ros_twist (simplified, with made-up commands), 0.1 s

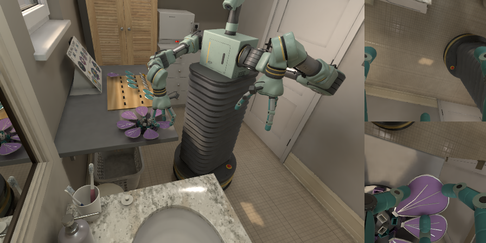R 541 112 75, -8 17 -98, 56 82 10, 52, tips 0 -32 146, 31 17 146, -30 17 146. L 373 477 275, 0 0 -100, 40 -91 0, 142, tips 0 82 147, 71 -41 147, -71 -41 147. Base. Camera 1003 750 645, -55 -60 -58, -78 62 9

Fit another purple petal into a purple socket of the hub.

right_twist: {linear: {x: 0.002, y: 0.001, z: -0.013}, angular: {x: 0.00, y: 0.00, z: 0.00}}
right_gripper: {position: 0.038}
right_thumb: {thumb_x: 0.000, thumb_y: 0.000, thumb_z: 0.000}
right_index: {index_x: 0.000, index_y: 0.000, index_z: 0.000}
right_middle: {middle_x: 0.000, middle_y: 0.000, middle_z: 0.000}
left_twist: {linear: {x: 0.000, y: 0.000, z: 0.000}, angular: {x: 0.00, y: 0.00, z: 0.00}}
left_gripper: {position: 0.142}
left_thumb: {thumb_x: 0.000, thumb_y: 0.000, thumb_z: 0.000}
left_index: {index_x: 0.000, index_y: 0.000, index_z: 0.000}
left_middle: {middle_x: 0.000, middle_y: 0.000, middle_z: 0.000}
cmd_vel: {linear: {x: 0.000, y: 0.000}, angular: {z: 0.00}}
